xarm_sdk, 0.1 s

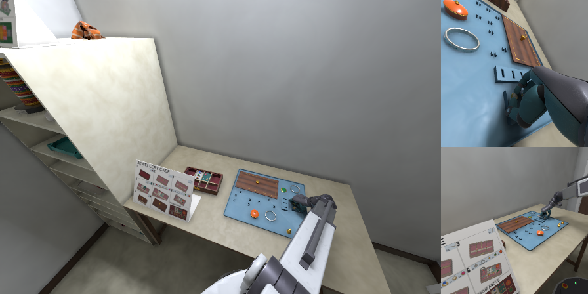R 426 -430 15, -1 0 -100, 94 35 -1, 0, tips 18 35 104, 19 60 104, 7 33 80, -9 30 72, -17 31 63. Base. Camera 36 151 934, 76 -17 -63, -22 -98 0
arm.set_servo_cartesian([426.5, -429.8, 14.6, -179.4, -0.1, 110.3])
arm.set_gripper_position(0)
arm.move_thumb(17.7, 34.8, 103.8)
arm.move_index(19.2, 59.5, 103.8)
arm.move_middle(6.5, 33.0, 80.0)
arm.move_ring(-8.7, 29.8, 72.5)
arm.move_little(-17.2, 31.4, 63.1)
base.move(0.0, 0.0, 0.0)

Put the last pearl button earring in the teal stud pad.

arm.set_servo_cartesian([426.7, -430.3, 16.6, -179.3, -0.1, 110.3])
arm.move_thumb(17.6, 37.2, 101.8)
arm.move_index(19.6, 56.2, 102.7)
arm.move_middle(6.5, 32.7, 77.4)
arm.move_ring(-8.7, 28.8, 68.5)
arm.move_little(-16.7, 31.3, 61.9)
base.move(0.0, -0.3, 0.0)
